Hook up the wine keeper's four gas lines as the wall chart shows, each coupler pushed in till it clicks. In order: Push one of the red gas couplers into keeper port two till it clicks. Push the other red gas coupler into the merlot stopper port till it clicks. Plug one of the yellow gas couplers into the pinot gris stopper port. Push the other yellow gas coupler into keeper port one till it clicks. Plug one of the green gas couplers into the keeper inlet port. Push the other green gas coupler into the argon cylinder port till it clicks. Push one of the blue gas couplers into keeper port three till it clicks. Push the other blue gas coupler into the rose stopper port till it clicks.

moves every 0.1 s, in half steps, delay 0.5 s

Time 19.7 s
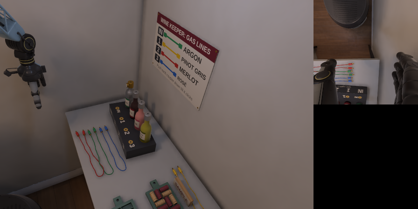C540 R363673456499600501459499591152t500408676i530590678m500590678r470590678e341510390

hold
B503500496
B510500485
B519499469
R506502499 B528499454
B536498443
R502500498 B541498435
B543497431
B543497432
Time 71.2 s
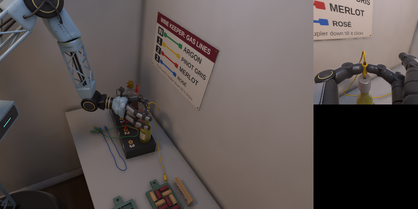C540 R506664432600505495495505400005t500482657i530595676m500511660r470595676e408549425

hold
hold
R498506501
R498512501
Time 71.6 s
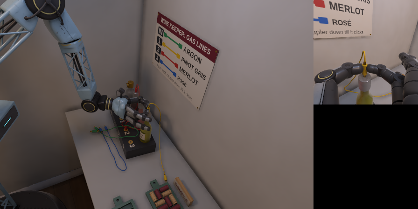C540 R506665432600505495495505400005t500482657i530595676m500511660r470595676e409549426

R500518500
R500518500
R498516501
R499518502
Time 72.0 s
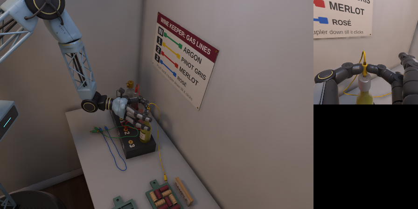C540 R506666432600504495495505400005t500482657i530595676m500511660r470595676e409550426

hold
hold
hold
hold
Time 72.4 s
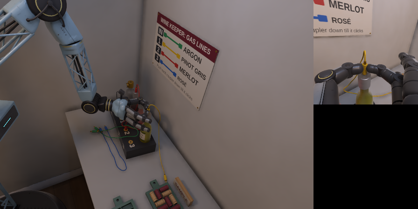C540 R506667432600504495495505400005t500482657i530595676m500511660r470595676e410552427

R500504500t500508496m500483489
R500500500500500500500t500503499m500494497
Rt500499500m500500501
Rm500501500
R500500500t500499500
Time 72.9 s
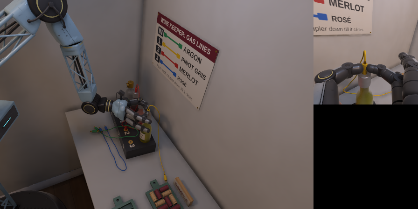C540 R506668432600504495495505400005t500482657i530595676m500511660r470595676e410552427

Rt500499499m500501499
Rt500496500m500503500
Rt500492500i500510495m500510499r500510495
Rt500492501i500517491m500514500r500517491
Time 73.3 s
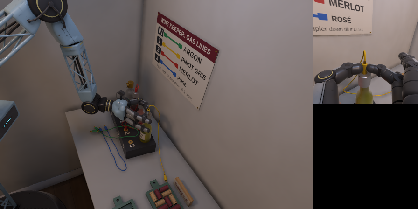C540 R506668432600504495495505400007t500481657i530595676m500511661r470595676e410552427

Rt500495501i500522486m500510500r500517490
Rt500499501i500519487m500504500r500514491
hold
R490498501t500501500i500508493m500499500r500508494
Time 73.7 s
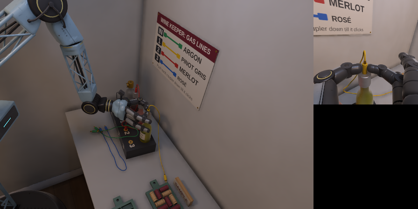C540 R506668432600504495495505400013t500478657i530596676m500515660r470597676e410552427

R473494501m500499500r500505496
R454488498501504502500i500503497r500505496
R438482492502512508500i500505496r500505496e470460490
R437482476509526516500
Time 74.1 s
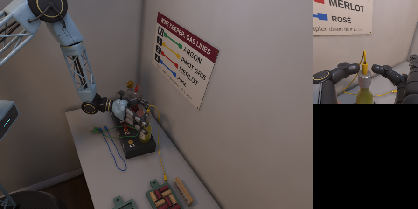C540 R506668432600504495495505400027t500474658i530621661m500524660r470614666e410552427

R446490457519544524500r500505496
R463502442528558527500r500504496
R479514433535564528500
R494522425539566527500r500502498
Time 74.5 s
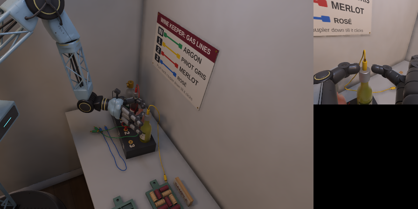C540 R497666432599507492491505400026t500474658i530621661m500523660r470619662e406548427

R504528424542568524500
R513532428543568521500e546490435
R520534430542570517500e556500433
R527534432541572513500e560508433
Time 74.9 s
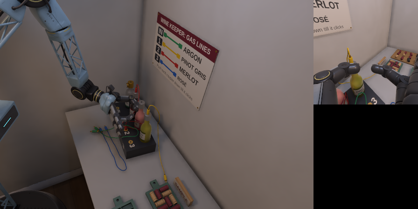C540 R488667421588527461456517412025t500474658i530625657m500523660r470623658e402538419

R528536436540572510500e563516435
R531536441540572508500
R534536445539574506500
R537536448538574502500
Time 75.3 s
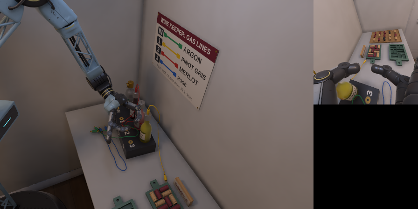C540 R490674404553555436416530456025t500474658i530625657m500523660r470625657e410535407

R539538452535576499500
R540536458534576497500
R541536460533576493500
R541534462532576489500
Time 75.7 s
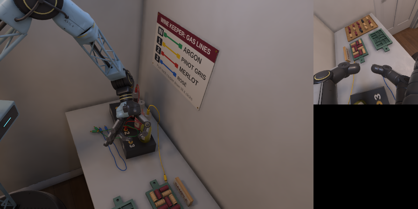C540 R495681394521572434405532504025t500474658i530625657m500523660r470625657e423539394

R540534466532578487500
R540536472529578486500
R541536474526578482500
R540536479523578479500
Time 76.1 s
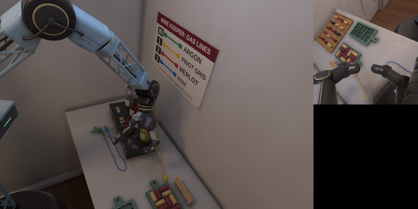C540 R502689386491586450423526559025t500474658i530625657m500523660r470625657e435547381

R541534482521580478500
R542534486516580477500
R543536490512580476500
R543538496508578475500
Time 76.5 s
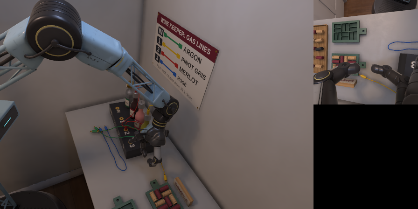C540 R510696381480595476469517594025t500474658i530625657m500523660r470625657e442552367

R544538500504578476500
R543538507502578477500
R544538510498580478500
R543538513493576481500
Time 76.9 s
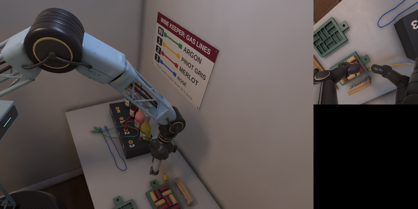C540 R519704379489599498533506594025t500474658i530625657m500523660r470625657e444555361

R542538515489570484500
R535536513488562487500
R525532510489552489500
R516528506489538491500
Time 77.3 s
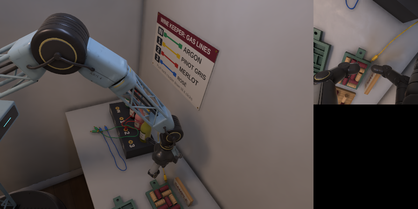C540 R527711380501600500574499567025t500474658i530625657m500523660r470625657e446559368

R509524504492524494500
R504520501495512497500
hold
hold
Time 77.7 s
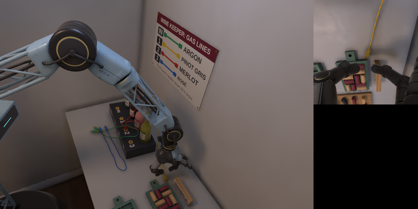C540 R534719382507599491596496528025t500474658i530625657m500523660r470625657e447568384

R500500500499500498500
R500500500
hold
R501506502
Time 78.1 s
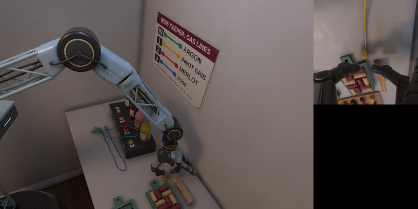C540 R536723383508599486598494517025t500474658i530625657m500523660r470625657e447572390

R502520508498502501500
R504532515498504501500
R505538519500506500500
R506538515500504500500
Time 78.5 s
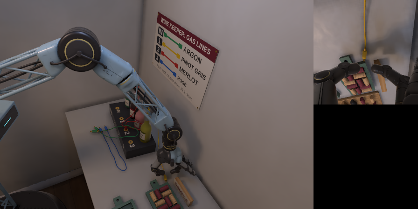C540 R536723383509599486598494517025t500474658i530625657m500523660r470625657e447572390

R502536508
R501530504
R501524502
R500518500
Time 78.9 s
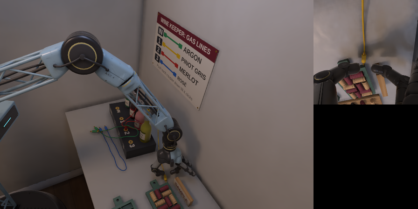C540 R536728385508599485599494514025t500474658i530625657m500523660r470625657e448578393

R500516500
R500510500
hold
Rt500501501m500498500
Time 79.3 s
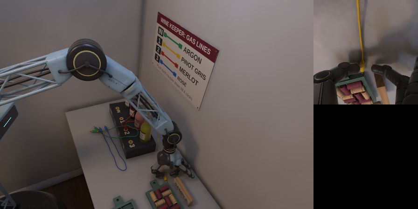C540 R537735386508599485599495514025t500474658i530625657m500523660r470625657e450583394

Rt500504501m500495500
hold
Rt500504501m500495500
Rt500503501m500495500
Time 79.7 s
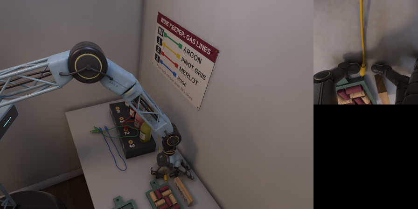C540 R537737386508599485599495514025t500475657i530625657m500523660r470625657e451585394

Rt500503501m500495500
Rt500498501m500495500
Rm500495500
Rm500495500
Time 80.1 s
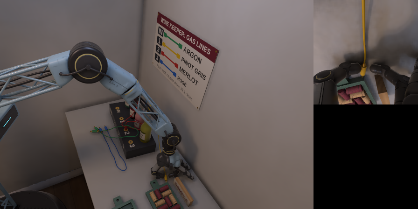C540 R537737386507599485599495514017t500478657i530625657m500519660r470625657e451585394

Rt500500501m500499500
Rt500505498i500497502m500493496r500497503
Rt500510496i500494505m500486491r500493506
Rt500513493i500493506m500481487
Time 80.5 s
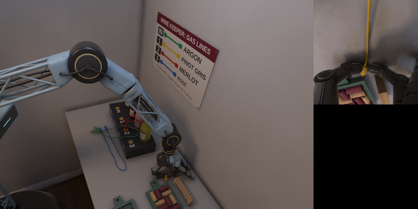C540 R537737386508599485599495514011t500479657i530625657m500513660r470625657e451585394

Rt500512494i500492506r500492506
Rt500513494i500492506m500481489r500492506
Ri500492506r500492506
Rt500513494i500492505r500492505
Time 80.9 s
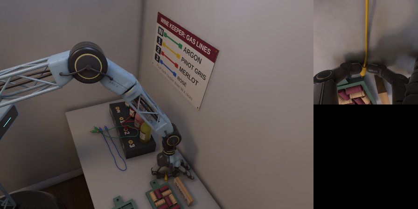C540 R537737386508599485599495514007t500480657i530622659m500510659r470622659e451585394

R499498498i500492505r500492505
R499486498i500492505r500492505
R499466498i500492505r500492505
R499440498i500492505r500493504
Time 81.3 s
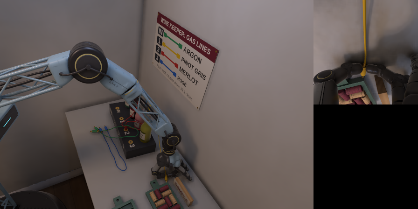C540 R537737387508599485599494514005t500481657i530616664m500510659r470613667e451585394

R498418499i500492505
R499394502t500511494i500492505m500483490
R495382504500502500500t500513493i500492504m500481488r500498501e463420500
R478384502505512496500i500492504r500498501e453408496
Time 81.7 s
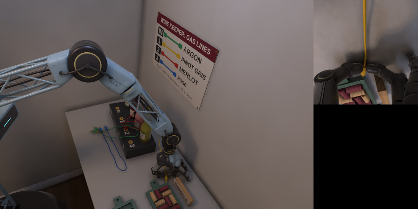C540 R537734387508599485599494514005t500481657i530609668m500510659r470603673e450582394

R454400500512524492500e445400490
R434428500525534487500e441394473
R419454506536542482500t500511494i500498501m500483490r500498501
R410468519540548479500t500508496i500496501m500488494r500497501
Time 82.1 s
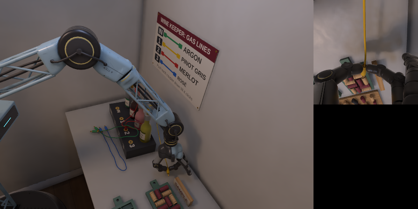C540 R536714387509599485599493513005t500481657i530600674m500510659r470599675e444568393

R407468530537550475500i500498501m500487493r500498501
R405470547532552474500t500510495i500499500m500485491
R406472557528554475500t500512493i500502499m500483489r500499500
R411474566527556476500t500513492m500481487r500499500
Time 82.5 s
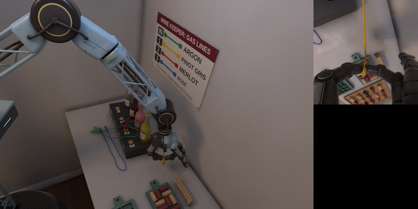C540 R522697388518598501597482485005t500481657i530594677m500510659r470597676e432546388

R415476574524554475500
R419478583522552475500t500514492i500501500m500479487
R423480590522550475500m500479488
R428482599523548471500
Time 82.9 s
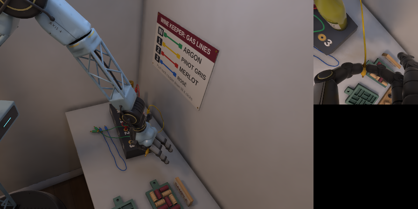C540 R506691397536592511582474450005t500481657i530592677m500510660r470595677e419529377

R431486602522544467500
R436492607521540465500
R441498610520538461500
R446506613518534460500
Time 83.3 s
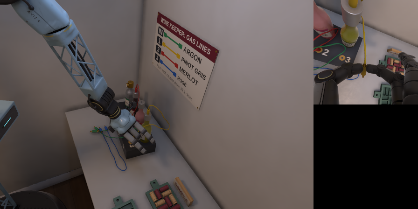C540 R489686413556583508552473419005t500482657i530594676m500510660r470595676e412523377

R452512611517532456500
R462520604512528455500e496602651
R472530595509526456500
R480538586505522459500
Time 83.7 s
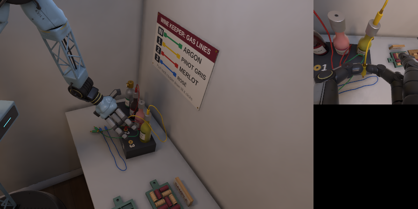C540 R476683433575566499518478404005t500482657i530594677m500510660r470595676e412529393

R489550574504520463500
R499558563501520466500
R507566546498518471500
R512568530498514478500
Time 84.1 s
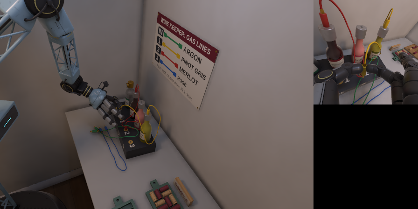C540 R467687455591540485489487401005t500482657i530594677m500510660r470595676e412548421

R514558513498508486500m500480488
R513544503t500511495i500499500m500485492r500498500
R510526497t500509496m500488494r500498501
R506512498t500507496m500490495
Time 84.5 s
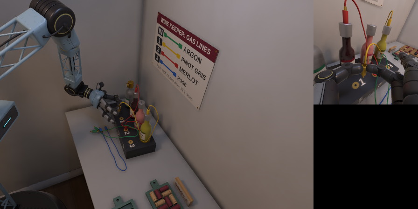C540 R467698466594520472473491404005t500482657i530594677m500510660r470595676e410573442

Rt500507496r500501500
R498500501i500501500
hold
R498504501502500499500
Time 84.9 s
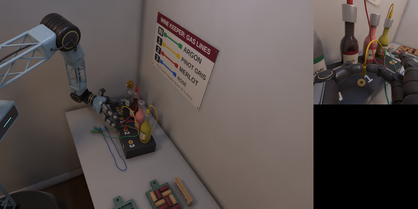C540 R469706467594516469470492405005t500482658i530593677m500510660r470593677e410586448

R497510503501500498500
R495514504
R496514501
R500512500
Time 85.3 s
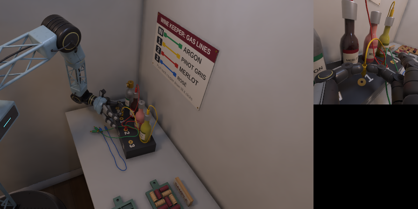C540 R469707467594516470470492405006t500481658i530594677m500511661r470593677e410587448

R500510500
R500508500
R499506498
R499508498
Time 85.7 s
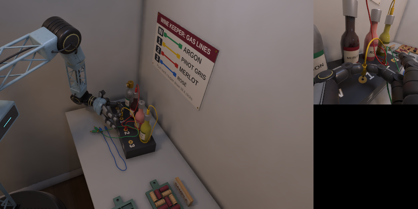C540 R468709468594515470470492405006t500481658i530594677m500511661r470593677e410589449

R500508500
hold
Rt500508496m500488494r500501499
Rt500510495i500501500m500486492
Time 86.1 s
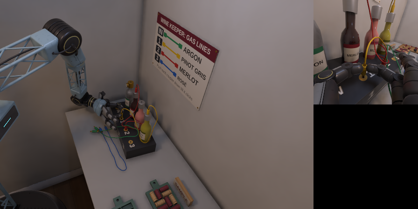C540 R468711467594515470470493405006t500481658i530594677m500511661r470594677e410591449

Rt500511494m500484491
Rt500513493m500481489
R499506498t500514492m500479487
R499512498m500479486
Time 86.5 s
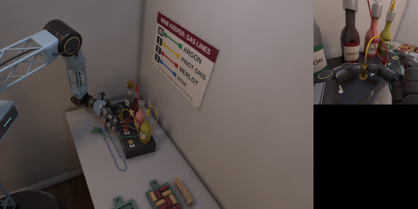C540 R468712468594515470470493405006t500482658i530594677m500511661r470594677e410592449

R499516498
R500516500t500514491
R499518498500500500500m500479487
R499520498
R499518498
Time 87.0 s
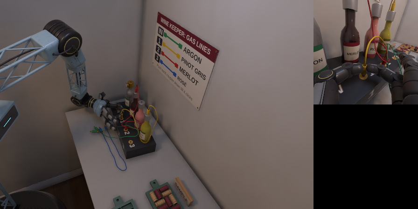C540 R468713468594515470470493405005t500482658i530595677m500510660r470594676e410593450

hold
hold
hold
hold
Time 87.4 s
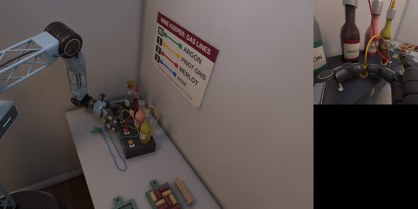C540 R468715468594514469470493405005t500482658i530595677m500510660r470594676e411595450

R499506498500500500500t500509495m500485491
R498500499t500502499m500496498
R498498499t500499500m500499500
Rm500501500
Rt500499500
Rt500499499m500501499
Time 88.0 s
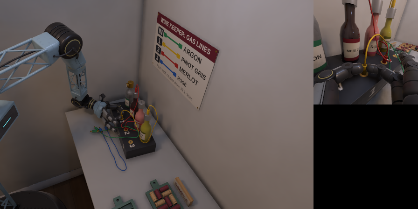C540 R468715468594515470470494405005t500482658i530595677m500510660r470594676e411595450

Rt500496499m500503499
Rt500492500i500512493m500510499r500513494
Rt500491500i500520488m500511500r500517491
Rt500495500i500522486m500508500r500521488
Rt500499500i500517488r500516489
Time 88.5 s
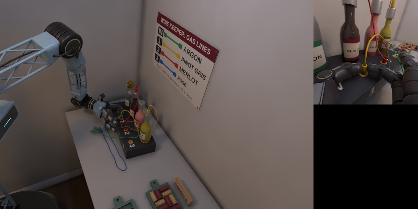C540 R468714468594515470470494405010t500479658i530595677m500513661r470594676e410595450

Rt500503500i500511491m500500499r500513490
R496488499t500500501i500507494m500503500r500508493
R489472499t500496500i500505496m500506500r500506495
R479456500501494502500t500494500m500508500
